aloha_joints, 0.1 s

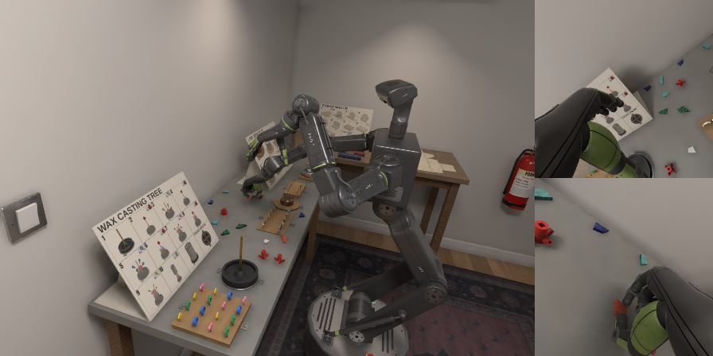R joints 79 -3 -93 60 44 -73 81, 605 72 24, 1 1 -100, 99 -15 1, 5, tips 18 32 107, 18 60 108, 7 44 66, -10 42 59, -21 40 53. L joints 83 68 -31 105 78 -109 27, 428 391 359, 1 0 -100, -100 -1 -1, 96, tips 15 12 123, 21 -106 124, 4 -106 125, -13 -107 122, -28 -104 102. Torso joints 421. Base. Camera 125 1364 736, 27 -88 -40, -94 -33 7
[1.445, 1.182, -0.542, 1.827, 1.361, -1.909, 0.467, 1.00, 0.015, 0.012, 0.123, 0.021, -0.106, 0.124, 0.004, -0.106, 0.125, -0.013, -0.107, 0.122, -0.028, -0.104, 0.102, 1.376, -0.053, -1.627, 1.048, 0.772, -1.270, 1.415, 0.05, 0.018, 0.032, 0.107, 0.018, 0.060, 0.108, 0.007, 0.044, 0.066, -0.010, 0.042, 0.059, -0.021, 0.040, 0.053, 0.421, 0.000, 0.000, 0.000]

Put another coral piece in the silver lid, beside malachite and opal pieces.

[1.445, 1.182, -0.542, 1.830, 1.361, -1.909, 0.468, 1.00, 0.015, 0.012, 0.123, 0.021, -0.106, 0.124, 0.004, -0.106, 0.125, -0.013, -0.107, 0.122, -0.028, -0.104, 0.102, 1.424, 0.035, -1.604, 1.236, 0.787, -1.444, 1.557, 0.00, 0.019, 0.040, 0.103, 0.020, 0.051, 0.104, 0.007, 0.044, 0.065, -0.011, 0.043, 0.057, -0.021, 0.041, 0.052, 0.421, 0.000, 0.000, 0.000]
